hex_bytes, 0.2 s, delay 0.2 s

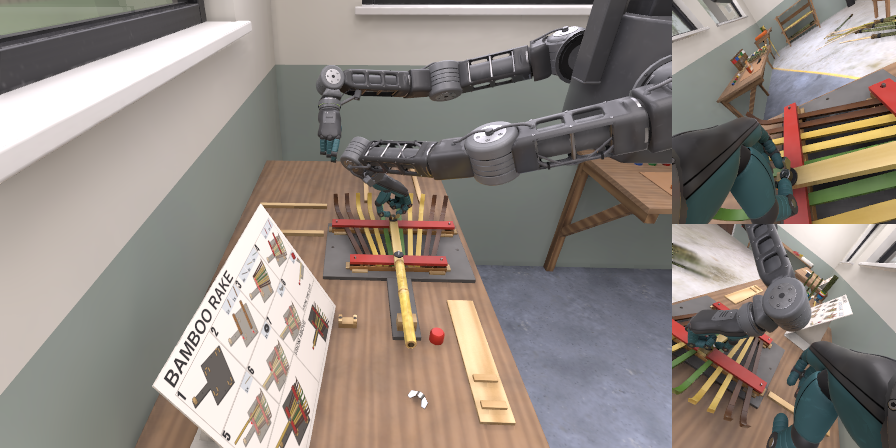R -6 469 1091, 0 100 0, -4 0 -100, 25, tips 16 19 106, 16 75 108, 6 43 74, -10 40 66. L 161 602 988, 0 100 0, -96 0 -28, 7, tips 17 -31 106, 18 -62 107, 6 -43 74, -10 -40 66. Base. Camera 650, 0 54 84, 100 0 0

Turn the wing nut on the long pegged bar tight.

800800800800800800BDF80080080080080080080080080080080080080480F7B67F37F8307ECE800800800800800800800800800800800800800800800
